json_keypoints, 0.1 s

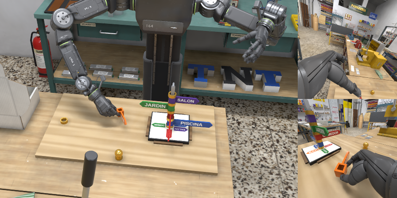R 467 -168 68, -26 61 -75, 91 41 2, 12, tips 13 21 104, 14 55 105, 5 36 54, -8 34 49, -18 34 44. L 545 301 496, 24 -80 -55, -96 -28 0, 81, tips 13 10 103, 18 -89 104, 3 -89 105, -11 -90 102, -24 -88 86. Base. Camera 1658 74 1154, -77 -6 -64, -11 99 3
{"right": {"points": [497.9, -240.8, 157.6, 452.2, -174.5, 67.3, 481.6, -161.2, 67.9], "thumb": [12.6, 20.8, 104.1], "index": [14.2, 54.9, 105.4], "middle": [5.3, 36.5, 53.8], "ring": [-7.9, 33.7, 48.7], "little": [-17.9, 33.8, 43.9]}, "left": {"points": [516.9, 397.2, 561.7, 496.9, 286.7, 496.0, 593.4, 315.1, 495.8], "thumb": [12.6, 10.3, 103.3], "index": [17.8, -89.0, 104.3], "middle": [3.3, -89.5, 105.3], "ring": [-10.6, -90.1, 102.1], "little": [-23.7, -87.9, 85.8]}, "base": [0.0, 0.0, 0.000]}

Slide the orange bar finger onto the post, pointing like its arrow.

{"right": {"points": [525.0, -264.3, 150.4, 469.0, -208.1, 59.8, 485.0, -195.7, 59.9], "thumb": [17.4, 49.8, 93.2], "index": [17.5, 27.4, 92.5], "middle": [5.2, 37.5, 53.1], "ring": [-8.4, 34.2, 48.3], "little": [-17.7, 34.2, 43.5]}, "left": {"points": [516.4, 396.8, 562.1, 496.4, 286.3, 496.3, 592.9, 314.7, 496.2]}, "base": [0.1, 0.0, 0.000]}
